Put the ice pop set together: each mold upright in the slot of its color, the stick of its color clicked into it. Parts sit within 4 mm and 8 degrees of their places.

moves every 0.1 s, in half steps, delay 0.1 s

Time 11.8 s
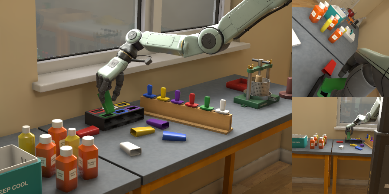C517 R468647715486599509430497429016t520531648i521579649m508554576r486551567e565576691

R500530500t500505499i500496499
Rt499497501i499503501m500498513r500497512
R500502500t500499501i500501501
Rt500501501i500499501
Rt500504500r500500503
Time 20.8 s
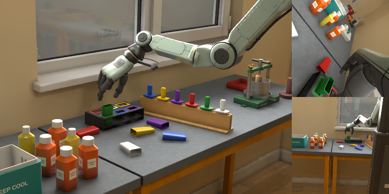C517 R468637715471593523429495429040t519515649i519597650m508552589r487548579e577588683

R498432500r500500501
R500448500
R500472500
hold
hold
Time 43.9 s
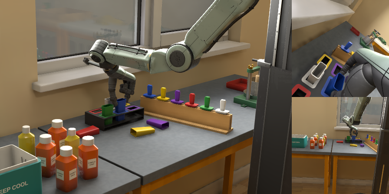C517 R480651728503600502568497573027t519524648i520586650m508554576r487551568e536587660

R500506500r500499500
R500504500t500499500i500501500
Rt500499500i500501500
Rt500497500i500503500
R500498500t500494500i500507500m500499504r500499503
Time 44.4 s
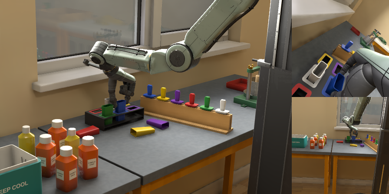C517 R480652728503600502568497573030t519522649i520588650m508554576r487550568e536587660

R500494500t501493500i500508500m500499508r500499506
R500480498t501492500m500498509r500498509
R502470498m500500507r500499507
R507468491500490500500t500495500m500500505r500500505
R515474485500478500500t500499500m500501504r500500503
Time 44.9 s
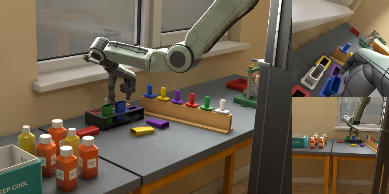C517 R481646728502600502566497575042t520513649i520596650m508552587r487548578e538589659

R528490476500464500500t500502500
R537502467498454500500t500503500
R541510460498448500500
R541516458500444500500
R543520460500444500500
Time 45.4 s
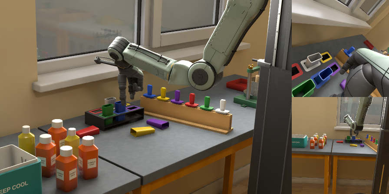C517 R490646718501600502527498596040t520515649i520596650m508553589r487548579e560602647

R543524460498444500500
R541526462498444500500
R539528463498444502500
R537532465498444502500
R533534467498446500500
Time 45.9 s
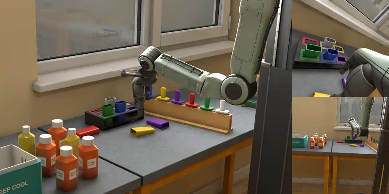C517 R501654707500600501473499596040t520515649i520596650m508553589r487548579e586608634

R526534476498452500500
R517534485498462500500
R507522493500478500500
R502508498
hold
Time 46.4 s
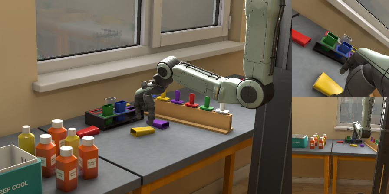C517 R505660703500600500446500584040t520515649i520596650m508553589r487548579e593608629

hold
R479508486t500501500i500499500
R460518473t500505500i500495500
R460530473
R472538480t500505500i500495500
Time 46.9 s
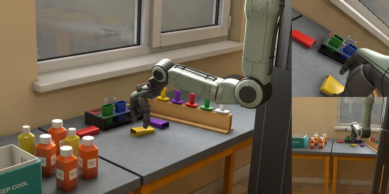C517 R498664699500600500446500584035t520518649i520592650m508553589r487548579e591608630

R485538491t500504500i500495500
R496530496498498502500t500504500i500495500
R502518500t500503500i500495500
R502506500t500504500i500495500
Rt500499500i500499500
